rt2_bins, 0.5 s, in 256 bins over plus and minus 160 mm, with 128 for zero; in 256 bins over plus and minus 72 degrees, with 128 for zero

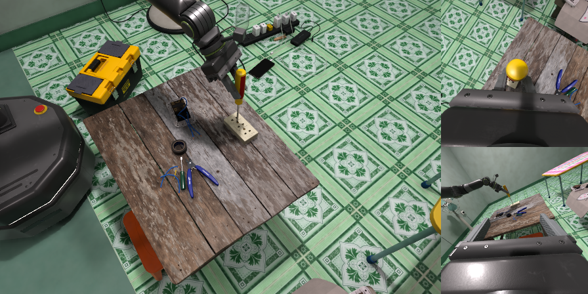R 617 50 558, -9 99 -7, 94 6 -34, 110. L 476 698 514, 53 23 -81, 40 -92 0, 27. Camera 880 339 1080, -43 31 -85, 59 81 0

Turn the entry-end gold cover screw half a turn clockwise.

0 128 128 128 128 128 128 0 128 130 128 128 128 93 255
